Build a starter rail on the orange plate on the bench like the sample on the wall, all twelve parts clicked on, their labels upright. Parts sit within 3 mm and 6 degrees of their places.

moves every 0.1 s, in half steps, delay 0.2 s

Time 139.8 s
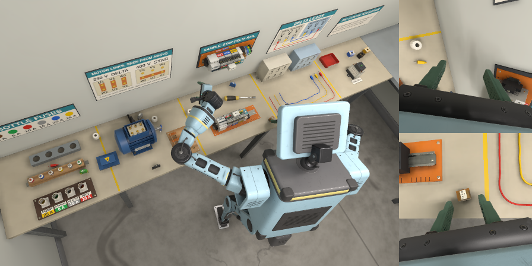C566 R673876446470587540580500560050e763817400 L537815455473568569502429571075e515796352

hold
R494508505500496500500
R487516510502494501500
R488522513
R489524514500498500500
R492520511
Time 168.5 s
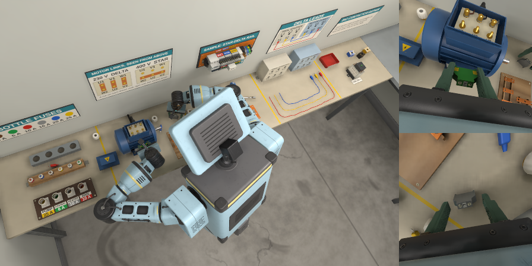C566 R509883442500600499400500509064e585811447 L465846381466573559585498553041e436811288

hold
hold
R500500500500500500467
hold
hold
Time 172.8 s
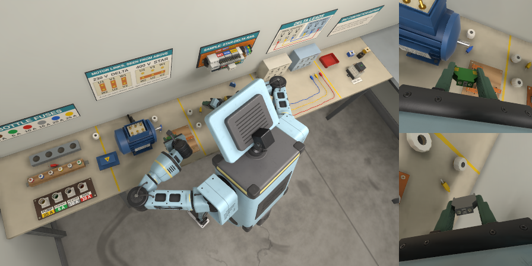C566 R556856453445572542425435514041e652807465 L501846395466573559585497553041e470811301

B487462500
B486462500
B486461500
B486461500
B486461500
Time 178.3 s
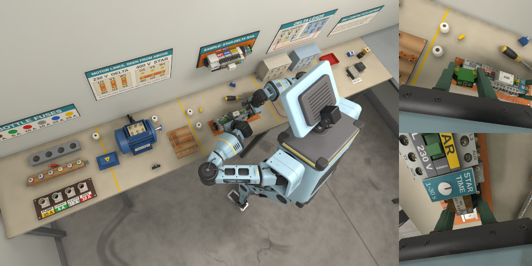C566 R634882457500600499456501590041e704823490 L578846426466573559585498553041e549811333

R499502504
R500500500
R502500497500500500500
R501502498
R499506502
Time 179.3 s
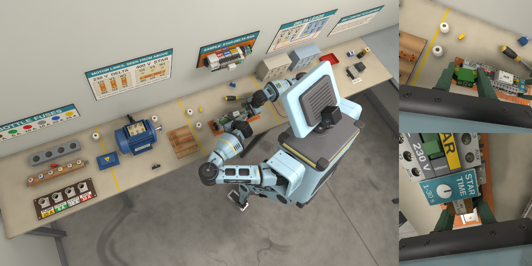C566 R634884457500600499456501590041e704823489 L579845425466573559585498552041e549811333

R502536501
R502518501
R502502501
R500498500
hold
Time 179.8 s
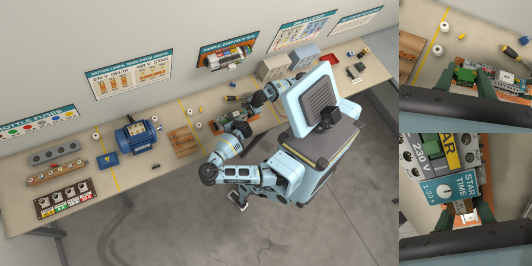C566 R634884457500600499456501590041e704823489 L578846425466573559585497553041e549811333

hold
hold
R500498500500500500512
hold
hold
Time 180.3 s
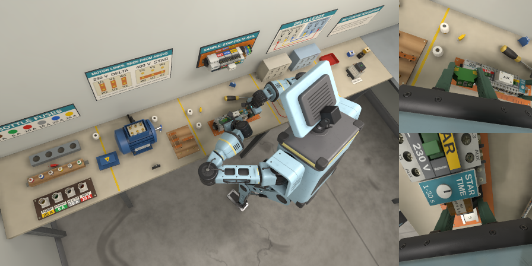C566 R634884457500600499456501590044e704823489 L578845426466573559585498553041e549811333

R500500500
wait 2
R502478501
R505456504
R505446506
R503450510499502502497
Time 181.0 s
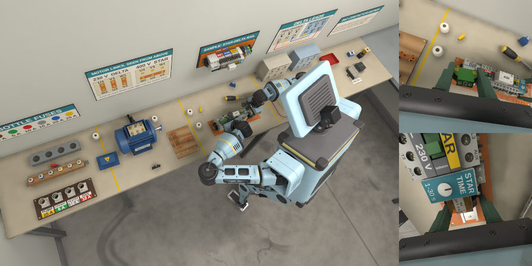C566 R634881457500600499456501590053e705822490 L578846426466573559585498553041e549811333

R496460529504506511500
R486476549512512524495
R477490570519522542500
R472500584522530554491
R469502592523538560500
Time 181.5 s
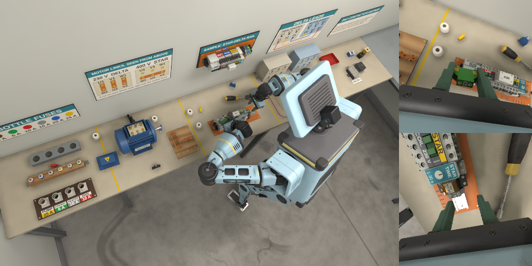C566 R633870464490599503461493592045e709817493 L578845426466573559585497552041e549811333

R468500596519542559500
R469502602497544550500
R470506607473542542500
R468506603466532539500e526508495
R468508593470524540497e516508495
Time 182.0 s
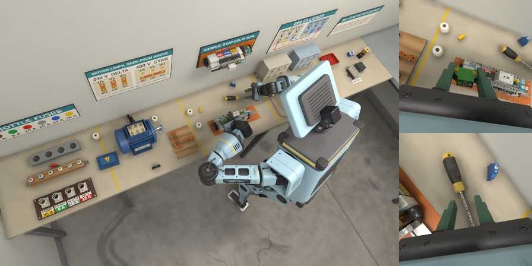C566 R624869488449582526506473596036e727823493 L578845426466573559585497553041e549811333

R471512568483514530497
R477518540492506514500
R485512516
hold
hold
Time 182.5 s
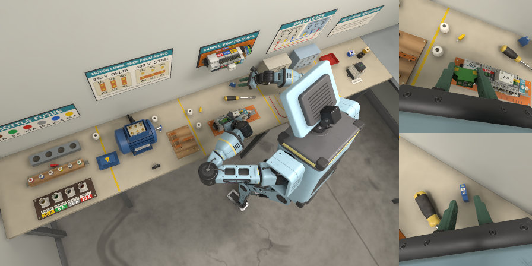C566 R615872509433571520528500596033e729825491 L578845426466573559585498553041e549811333

hold
R500502500
hold
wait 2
R487508500502498501500
R472518501
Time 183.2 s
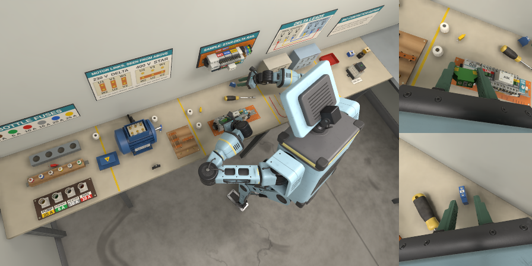C566 R614873510432571520528500596033e729826491 L578846426466573559585498553041e549811333

R465528504500498500500
R464532508
R472528507
R484520505
R492510504
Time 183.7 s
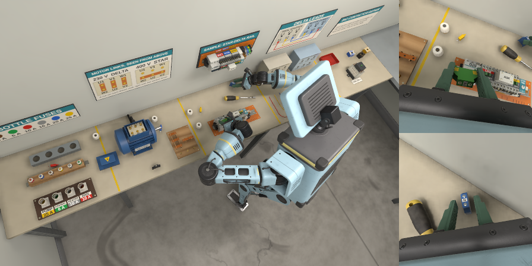C566 R607879511432571519527500596033e721828490 L578846426466573559585498553041e549811333

hold
hold
R500500500502500501467
hold
R501500498500500500500
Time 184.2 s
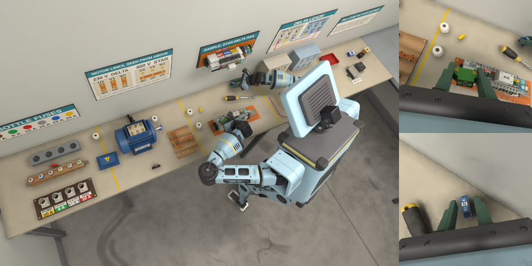C566 R605881512432571519527500596033e718830489 L578845426466573559585498553041e549811333

hold
hold
hold
R507482500
R519468502500502500500
R543470502500506500500
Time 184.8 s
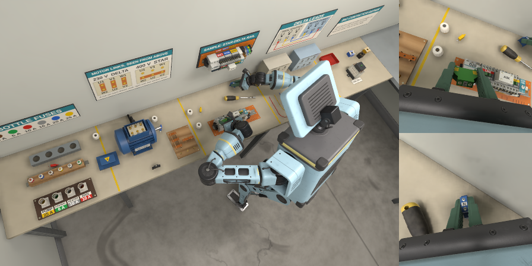C566 R605881511432570519527500596011e718830489 L578846426466573559585498553041e549811333

R564482501498512499500
R579488504498518499500
R582492504500520500500e574488498
R570498503500514500500
R553508502500508500500
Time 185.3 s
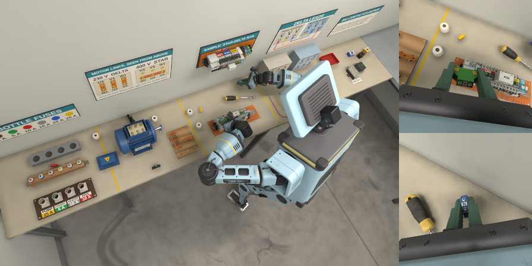C566 R619875512434571525535500594011e732827490 L578846426466573559585497552041e549811333

R535518503
R519526502500502500500
R507518500
R503506500
hold
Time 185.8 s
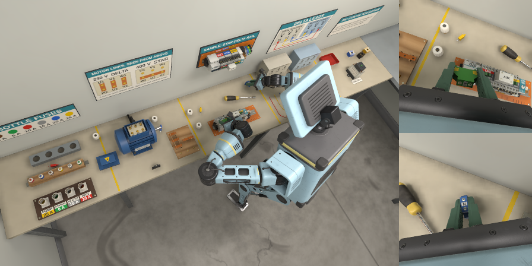C566 R632878513436571530543500590011e743826489 L578846426466573559585498553041e549811333

hold
hold
R500504500
R500510500498500499500
R500512500
R500510500
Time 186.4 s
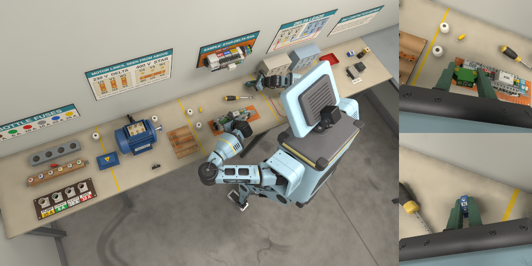C566 R632879513436571530543500590011e744827488 L578845426466573559585498553041e549811333

R500510500
R500508500
R498508499
R500510500
R500500500
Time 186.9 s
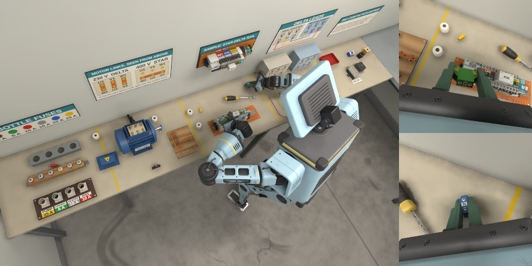C566 R632881513436571530543500590011e743828488 L578845426466573559585498553041e549811333

hold
hold
hold
hold
hold
R500500500500500500517
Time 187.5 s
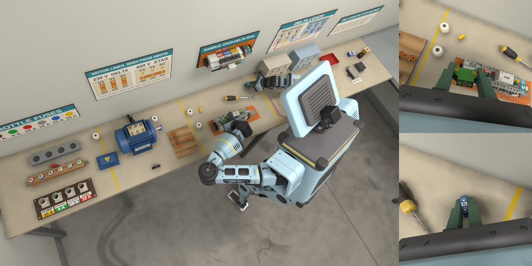C566 R632881513436571530543500590011e743828488 L578846426466573559585498553041e549811333

hold
hold
hold
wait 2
R513484492
R526468485
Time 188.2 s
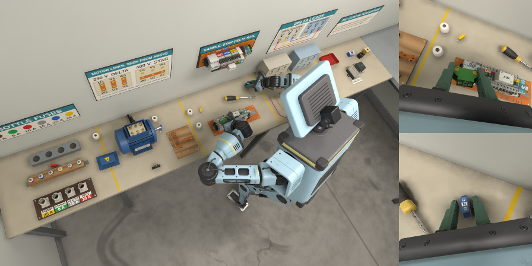C566 R632881513436571530543500590028e743828488 L578845426466573559585498553041e549811333

R533460482
R529460482497502500507
R511470486487514498500
R494482491476528492511
R488492496466544489500
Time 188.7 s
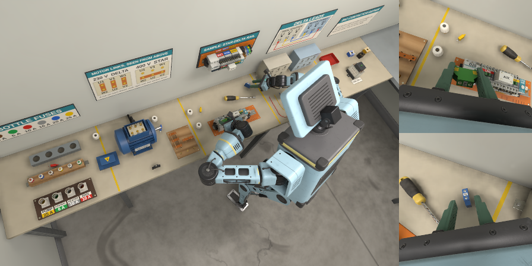C566 R639872509437572530545502589035e750824488 L578845426466573559585498552041e549811333

R490500497460558487512e439510512
R491502498462564487500
R494502498466568485506
R494502498470570483500
R494500498476572482500
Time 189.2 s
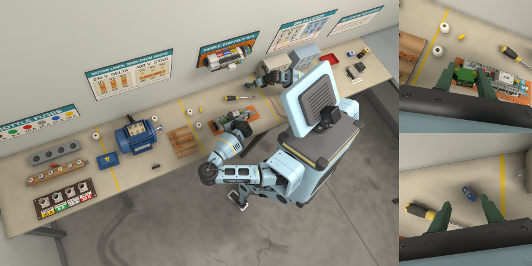C566 R637871509462588529583519553064e737826490 L578845426466573559585498553041e549811333

R494502498480574483500
R494500498488574483500
R494500498493570482500
R491502498496564485500e431482499
R488512503498544489500e450478500
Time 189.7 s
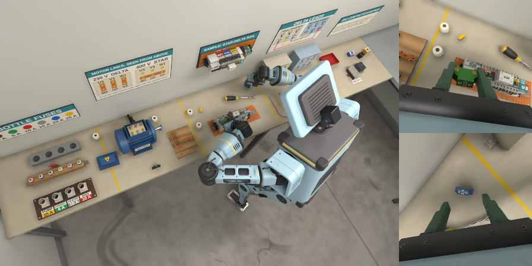C566 R635871508497597525598508484064e715829489 L578846426466573559585498553041e549811333

R487518508500522493500
R492514504501508498500
R497504500
hold
hold
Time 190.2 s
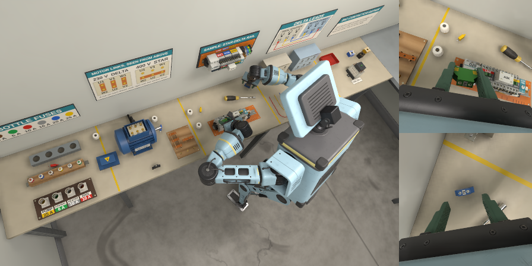C566 R632874509511597523590500457064e703826488 L578846426466573559585498553041e549811333

R502514504
R506530509
R506540512498502499500
R506540512
R504534508
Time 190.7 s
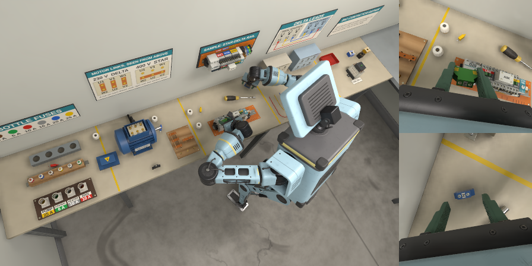C566 R633879510511597523590500457064e704827487 L578846426466573559585498553041e549811333

R504524505
R502512504
hold
R500500500
R500500500500500500467
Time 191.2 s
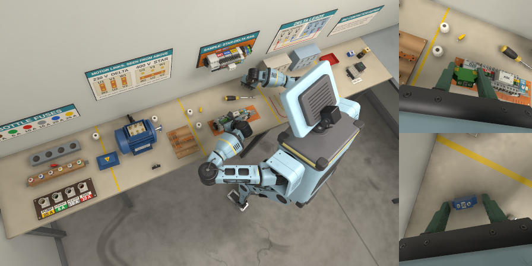C566 R634885512511597523590500457064e704830486 L578845426466573559585498553041e549811333

hold
hold
hold
hold
hold
hold
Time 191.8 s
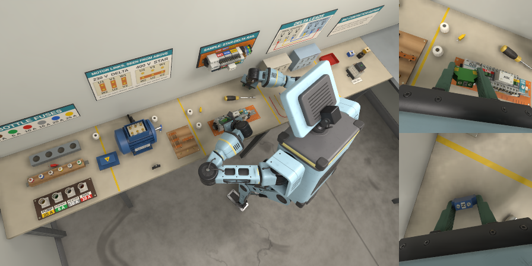C566 R634885512511597523590500457041e704830486 L578846426466573559585498553041e549811333

hold
R503480492500496500500
R505460484500488503500
R507458470500466507500
R513468460500446510500
R511476456504432511500
R506482455509426512500
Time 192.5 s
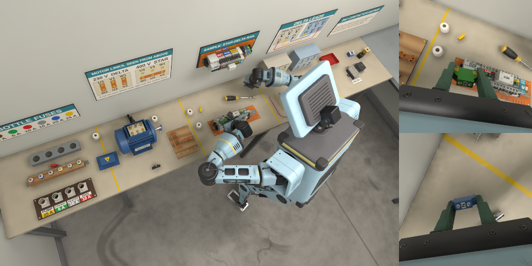C566 R635878507503597525597503474041e709828488 L578846426466573559585497552041e549811333

R503486455513424510500
R502490457518426506500
R499494457524428505500
R498496459526428502500
R499496457519428492500
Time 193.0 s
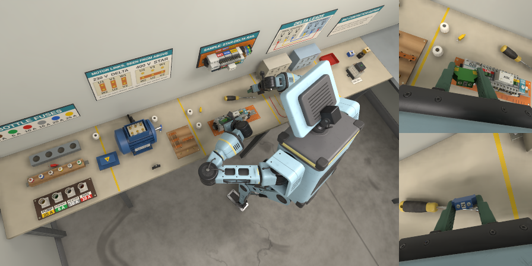C566 R637873495475592529589510544041e726827491 L578846426466573559585497552041e549811333

R502498457512430481500e503476510
R505500454505428476500e493472512
R504502451499428474500e487476510
R504502448495426476500e486480509
R503502445494424481500
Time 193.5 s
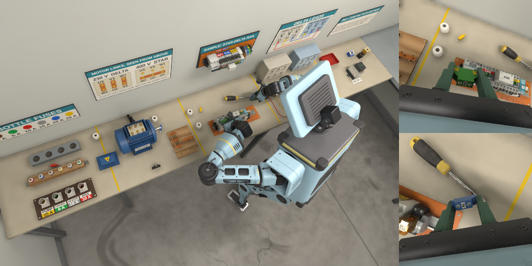C566 R638873482468593520540494591041e731822493 L578846426466573559585498553041e549811333

R503504440492424487500
R501502438490428493500
R500508440492440497500
R497518448494456501500
R495528464497476500500
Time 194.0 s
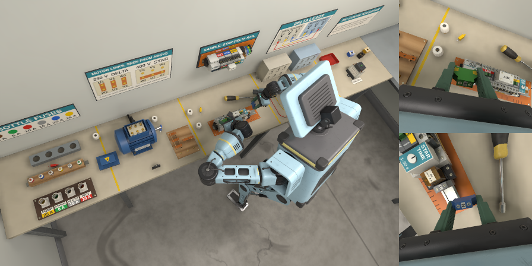C566 R639874466475597495472498596041e727818494 L578846426466573559585498553041e549811333

R494532481498492499500
R496522492
hold
R500500500
hold
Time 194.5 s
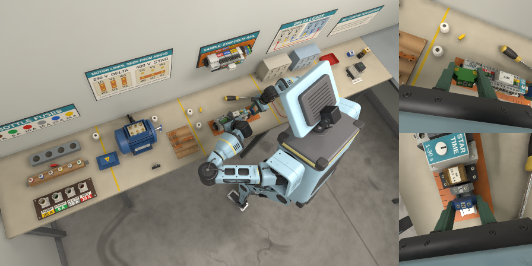C566 R638880459476597489457500590041e724822493 L578845426466573559585498553041e549811333

hold
R492504497499498502500
R485508494499496502500
R488510493
R495508496
R500508500
R502508501
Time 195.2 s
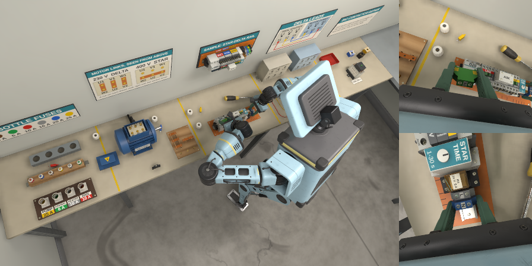C566 R636881458476596488455500589041e722823492 L578846426466573559585498553041e549811333

R500504503
R499500504
R500500500
R502500494
R502502497
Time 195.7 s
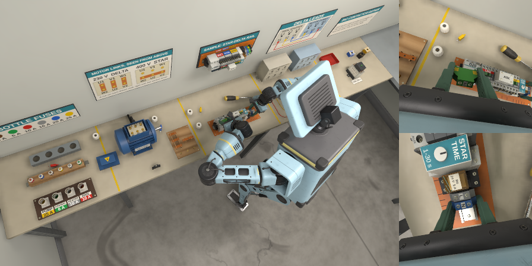C566 R636882458476596488455500589041e722824492 L578846426466573559585498553041e549811333

R500506500
R500516500
R498526499500500500500e497506498
R498534499
R498538499
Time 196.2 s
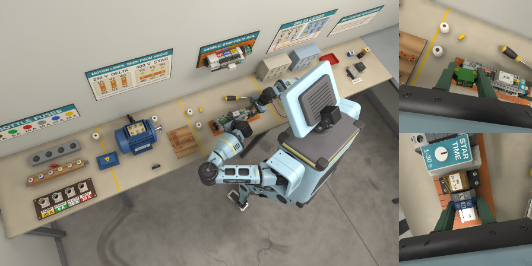C566 R636883458475596488455500590041e722824492 L579845426466573559585498552041e549811333

R498540499
R498536499
R500520500
R501504498
R501500498
